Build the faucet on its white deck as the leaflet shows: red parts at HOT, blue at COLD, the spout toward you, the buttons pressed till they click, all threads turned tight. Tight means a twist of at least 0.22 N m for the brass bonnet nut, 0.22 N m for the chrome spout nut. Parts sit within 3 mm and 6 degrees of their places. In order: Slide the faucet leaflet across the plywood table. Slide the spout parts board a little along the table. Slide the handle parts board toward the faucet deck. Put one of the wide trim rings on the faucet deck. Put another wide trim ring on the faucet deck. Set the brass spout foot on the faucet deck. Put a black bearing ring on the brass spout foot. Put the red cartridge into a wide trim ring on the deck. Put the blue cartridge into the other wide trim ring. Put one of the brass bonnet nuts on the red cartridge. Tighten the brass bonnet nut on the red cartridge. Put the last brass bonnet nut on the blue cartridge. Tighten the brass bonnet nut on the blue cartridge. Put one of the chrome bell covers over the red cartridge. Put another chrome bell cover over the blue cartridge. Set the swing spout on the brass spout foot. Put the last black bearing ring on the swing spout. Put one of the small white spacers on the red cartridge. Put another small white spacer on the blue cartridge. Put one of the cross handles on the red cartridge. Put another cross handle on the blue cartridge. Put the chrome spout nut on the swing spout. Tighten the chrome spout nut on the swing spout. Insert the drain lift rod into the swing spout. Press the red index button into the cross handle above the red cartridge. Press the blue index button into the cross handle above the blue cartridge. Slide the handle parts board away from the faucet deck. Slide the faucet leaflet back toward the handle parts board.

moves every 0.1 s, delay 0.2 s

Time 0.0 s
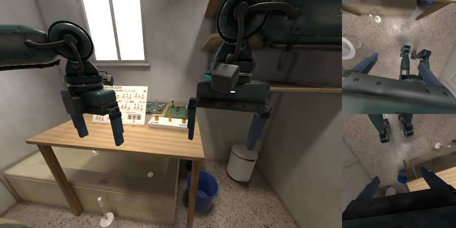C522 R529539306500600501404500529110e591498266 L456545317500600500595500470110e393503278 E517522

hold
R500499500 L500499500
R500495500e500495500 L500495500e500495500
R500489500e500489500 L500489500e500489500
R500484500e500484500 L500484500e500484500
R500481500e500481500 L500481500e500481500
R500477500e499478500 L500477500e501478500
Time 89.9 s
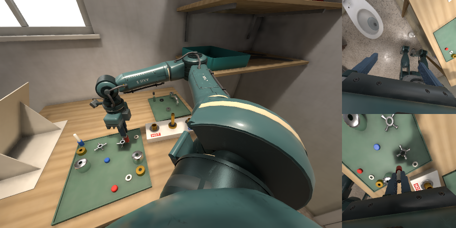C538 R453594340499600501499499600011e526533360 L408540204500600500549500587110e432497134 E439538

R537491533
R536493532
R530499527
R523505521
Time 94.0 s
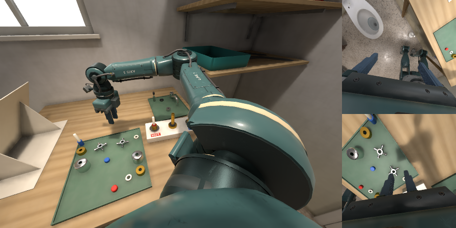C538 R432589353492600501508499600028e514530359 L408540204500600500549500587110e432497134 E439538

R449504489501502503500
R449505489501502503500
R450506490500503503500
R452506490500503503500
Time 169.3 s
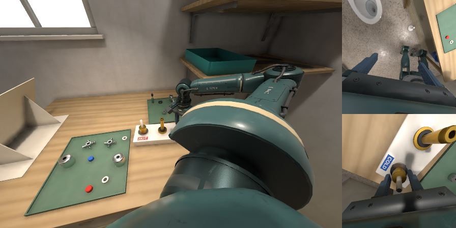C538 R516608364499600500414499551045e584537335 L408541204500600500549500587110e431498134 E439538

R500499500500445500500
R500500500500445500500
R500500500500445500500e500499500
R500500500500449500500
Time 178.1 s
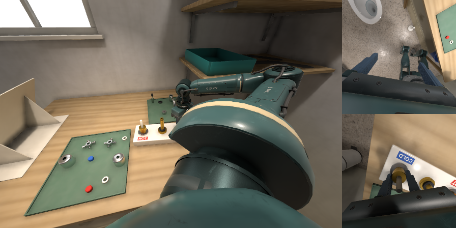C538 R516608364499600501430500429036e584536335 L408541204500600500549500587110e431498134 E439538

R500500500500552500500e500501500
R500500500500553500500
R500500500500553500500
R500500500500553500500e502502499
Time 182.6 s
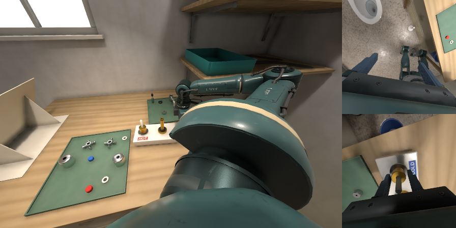C538 R516608364500600500524501403045e584537335 L408541204500600500549500587110e431498134 E439538

R500499500500451500500
R500500500500469500500
R500500500500489500500
R500500500500498500500
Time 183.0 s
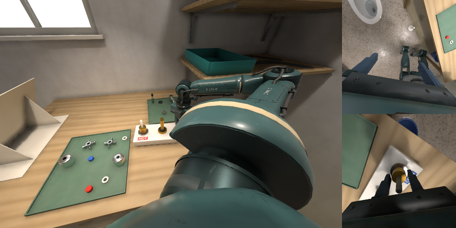C538 R516608364499600500585501448045e584538335 L408541204500600500549500587110e431498134 E439538

hold
R500500500
R500500500500500500460
R500500500500500500460
R500500500500500500460
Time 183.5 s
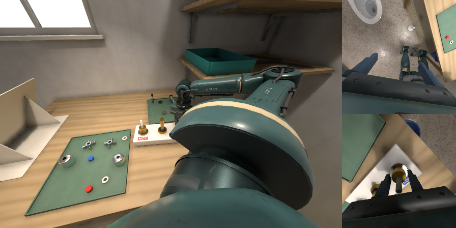C538 R516608364500600500590501457045e584537335 L408541204500600500549500587110e431498134 E439538

R500500500500501500463
R500500500500504500500
R500500500500522500500
R500500500500543500500e500502500
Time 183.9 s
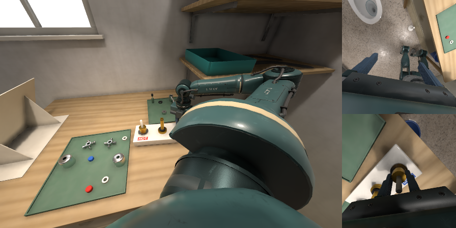C538 R516608364500600500590501457036e584537335 L408541204500600500549500587110e431498134 E439538

R500500500500553500500
R501500501500555500500
R501500500500555500500e501501499
R500500500500552500500
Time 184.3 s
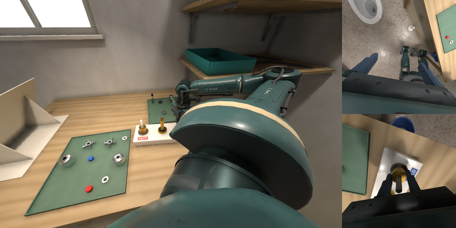C538 R516608364499600501558501419037e584538335 L408541204500600500549500587110e431498134 E439538

R500500500500533500500
R500500500500513500500
hold
hold
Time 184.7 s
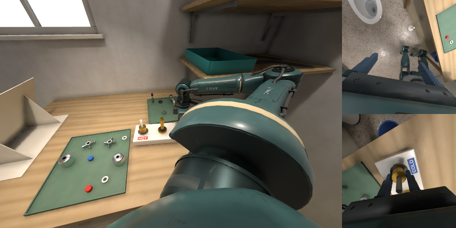C538 R516608364500600500496500400036e584537335 L408540204500600500549500587110e432498134 E439538

R500500499500502500510
R500500499500501500509
R500500500500501500500
hold
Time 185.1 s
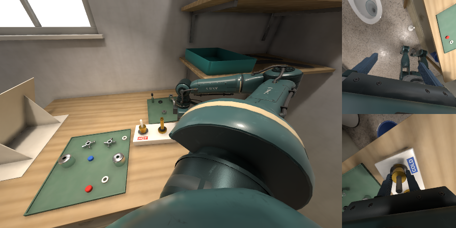C538 R516608364500600500493500400041e584537335 L408540204500600500549500587110e432498134 E439538

hold
hold
R500486500
R499471499500499500515
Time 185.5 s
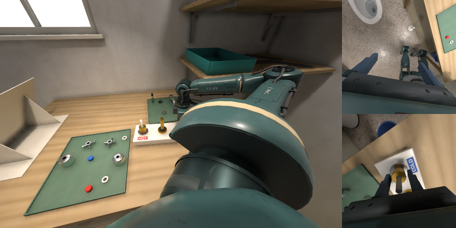C538 R516608364500600500492500400045e584537335 L408540204500600500549500587110e431498134 E439538

R493461495500496500500e499505501
R484460491500493500500
R474472485500488500500
R468487480500484500500
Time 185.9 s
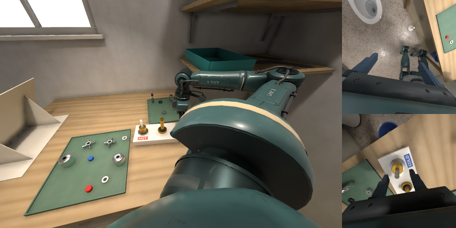C538 R514595362499600500496500400059e584538334 L408541204500600500549500587110e431498134 E439538

R465496478500483500500
R464499478500483500500
R464501478500483500500
R465502478499483500500
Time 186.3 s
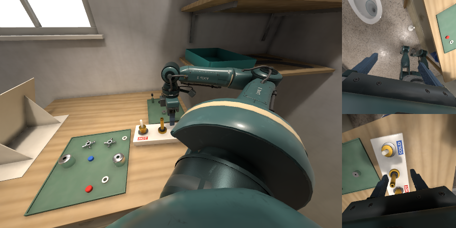C538 R500589354499600501519501402060e576540343 L408541204500600500549500587110e431498134 E439538

R465506478499483500500
R464510478500483500500
R464512478500483500500
R465512478500483500500
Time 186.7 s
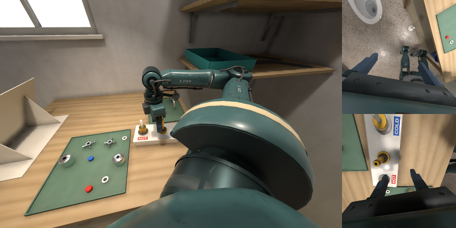C538 R484591344500600500544500410060e561543353 L408541204500600500549500587110e431498134 E439538

R465512478500483501500e456507511
R465512479500483501500
R465512479500483501500
R465513478500483500500
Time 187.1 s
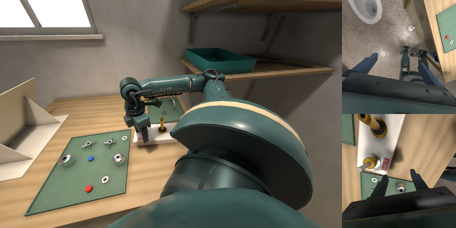C538 R469597334500600501565501424060e542547359 L408541204500600500549500587110e431498134 E439538

R465513478500483500500
R466514479500484500500
R471517482500487501500
R478518486500490501500
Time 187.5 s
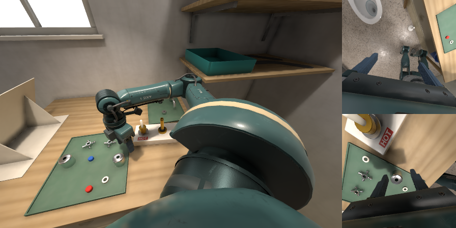C538 R453602325500600501583501444060e522551361 L408541204500600500549500587110e431498134 E439538

R489512493500494500500
R497504498
R500500500
hold
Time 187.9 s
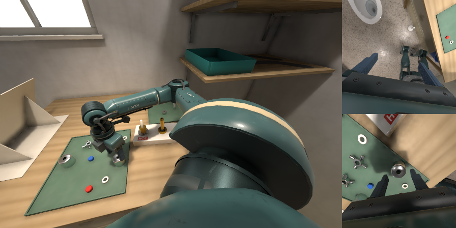C538 R446608320500600501589500455060e510555358 L408541204500600500549500587110e431498134 E439538

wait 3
R500512501
R499523501
R500524501e500506499
R500518500
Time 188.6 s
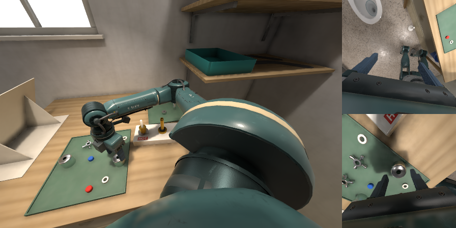C538 R445610320500600501589501455060e510556358 L408541204500600500549500587110e431498134 E439538

R500510500
hold
hold
hold
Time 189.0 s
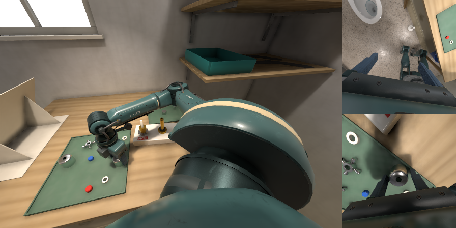C538 R445618321500600501589500455060e510558358 L408541204500600500549500587110e431498134 E439538

R500500500500500500460
R500500500500500500460
R500500500500500500460
R500500500500500500460
R500500500500500500490
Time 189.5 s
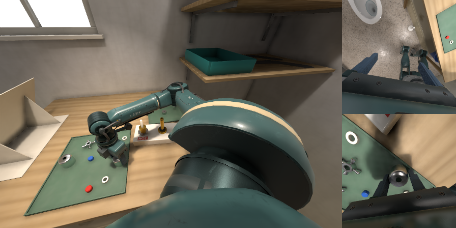C538 R445618321500600501589501455047e510558358 L408541204500600500549500587110e431498134 E439538

R500500500500500500490
R500500500500500500490
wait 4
R501486504500499500500
R504472509500497500500
R510465518500493500500
R515466527500489500500
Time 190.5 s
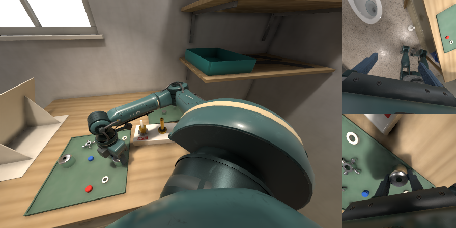C538 R445616321500600501589501455046e511557358 L408541204500600500549500587110e432498134 E439538

R517468533499487500500
R519470535500486500500
R519471536500486500500
R519472537500485499500
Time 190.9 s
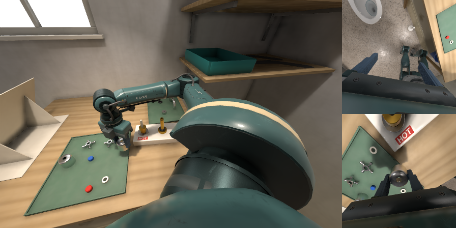C538 R451601332499600500595501469046e521551361 L408541204500600500549500587110e431498134 E439538

R519473538501485499500
R519476536501485500500
R517488531500487500500
R512500524500491500500
